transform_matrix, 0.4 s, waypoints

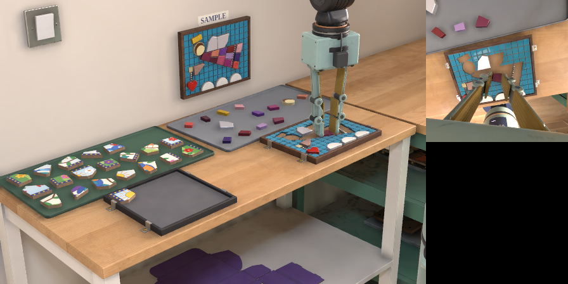R 515 -61 40, 0 0 -100, -31 -95 0, 31. Camera -598 1236 723, 71 -58 -39, -64 -76 -2
matrix: 0.952 -0.307 0.001 0.515 -0.307 -0.952 -0.001 -0.061 0.001 0.001 -1.000 0.040; gripper: 0.031

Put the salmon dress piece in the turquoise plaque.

matrix: 0.952 -0.307 0.001 0.540 -0.307 -0.952 -0.001 -0.078 0.001 0.001 -1.000 0.066; gripper: 0.049
